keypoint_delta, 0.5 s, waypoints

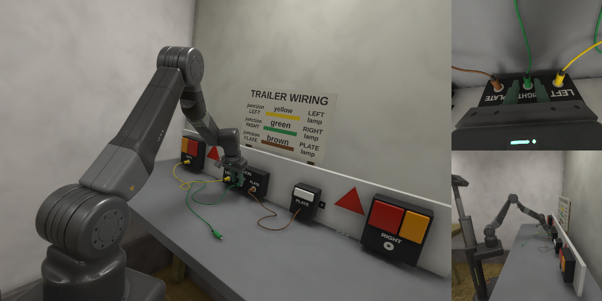R 99 358 974, 28 91 32, -75 0 66, 31. Base. Camera 436, 3 23 97, 99 -12 0

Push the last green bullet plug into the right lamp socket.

R465478450509499473530499491 B500500500
